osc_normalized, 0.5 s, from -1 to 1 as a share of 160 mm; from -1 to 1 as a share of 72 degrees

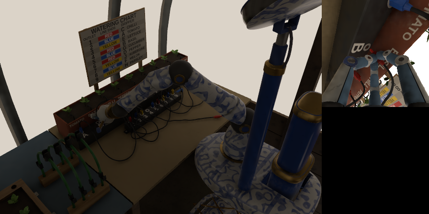R 683 294 99, 78 -1 -63, 63 -2 78, 2, tips 0 -4 143, 11 4 146, -11 3 146. Base. Camera -322 887 1037, 55 -57 -62, -73 -68 -1

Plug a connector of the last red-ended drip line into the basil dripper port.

[-0.013, 0.007, -0.026, -0.044, 0.028, 0.001, 0.97, 0.000, 0.000, 0.000, 0.000, 0.000, 0.000, 0.000, 0.000, 0.000, 0.000, 0.000, 0.000]
